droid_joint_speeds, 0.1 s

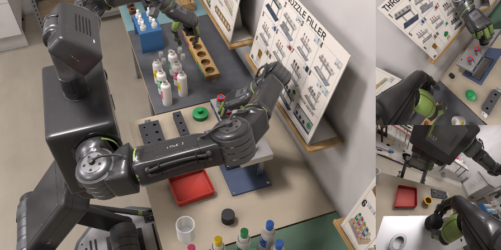R joints 103 13 -107 66 -36 90 77, 453 -18 217, 0 0 -100, -86 50 0, 33, tips 15 21 124, 24 70 125, 6 69 125, -10 43 56, -22 42 51. L joints 92 82 -64 125 92 -80 25, 393 304 316, 0 0 -100, -94 34 0, 21, tips 15 -22 124, 15 -72 126, 7 -43 74, -10 -41 66, -21 -39 59. Torso joints 385. Base. Camera 126 -814 1151, 15 66 -74, 96 -27 -5

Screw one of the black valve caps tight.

[0.30, 0.60, -0.26, 1.01, -0.08, -1.51, 1.64, 0.81, 0.000, 0.000, 0.000, 0.000, 0.000, 0.000, 0.000, 0.000, 0.000, 0.000, 0.000, 0.000, 0.000, 0.000, 0.000, 0.00, 0.01, 0.00, 0.00, 0.01, 0.01, -0.01, 0.78, 0.000, 0.000, 0.000, 0.000, 0.000, 0.000, 0.000, 0.000, 0.000, 0.000, 0.000, 0.000, 0.000, 0.000, 0.000, 0.000, 0.000, 0.000, 0.00]
